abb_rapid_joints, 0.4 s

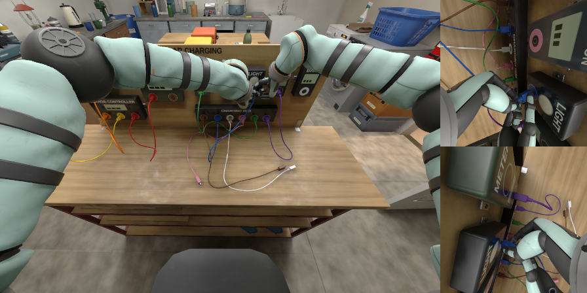R joints 98 54 -76 78 -107 79 -35, 643 -128 226, 55 68 -48, -14 -49 -86, 1, tips 16 30 104, 13 48 105, 6 38 52. L joints 118 25 -105 74 96 -36 -133, 627 -129 222, 70 -71 -12, 0 -18 98, 0, tips 8 -33 104, 15 -35 103, 5 -38 53. Torso joints 245. Base. Head 0 42. Camera 132 -2 508, 65 0 -76, 0 -100 0
T_ROB_R: MoveAbsJ [98.0,54.2,-76.5,78.4,-107.1,79.3,-35.1], vmax, fine, tool0;
T_ROB_R: g_MoveTo 0.7;
T_ROB_R: Set_thumb [15.5,29.7,104.0];
T_ROB_R: Set_index [13.4,47.9,104.8];
T_ROB_R: Set_middle [5.7,38.1,51.8];
T_ROB_L: MoveAbsJ [117.7,24.8,-104.6,73.9,95.6,-35.7,-133.3], vmax, fine, tool0;
T_ROB_L: g_MoveTo 0.0;
T_ROB_L: Set_thumb [8.5,-32.7,104.0];
T_ROB_L: Set_index [15.3,-35.2,102.8];
T_ROB_L: Set_middle [5.2,-38.2,52.8];
Set_torso [244.9];
Set_base [0.0,0.0,0.0];
Set_head [0.0,42.5];

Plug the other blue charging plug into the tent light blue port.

T_ROB_R: MoveAbsJ [98.0,54.1,-76.5,78.3,-107.1,79.4,-35.1], vmax, fine, tool0;
T_ROB_R: g_MoveTo 0.0;
T_ROB_R: Set_thumb [16.9,52.7,93.5];
T_ROB_R: Set_index [18.5,24.6,92.9];
T_ROB_R: Set_middle [5.7,38.0,53.0];
T_ROB_L: MoveAbsJ [118.5,25.5,-105.4,76.3,93.2,-35.6,-129.7], vmax, fine, tool0;
T_ROB_L: g_MoveTo 0.4;
T_ROB_L: Set_thumb [13.3,-33.7,102.6];
T_ROB_L: Set_index [14.3,-42.9,103.2];
T_ROB_L: Set_middle [5.2,-37.7,56.8];
Set_base [0.2,0.0,0.0];
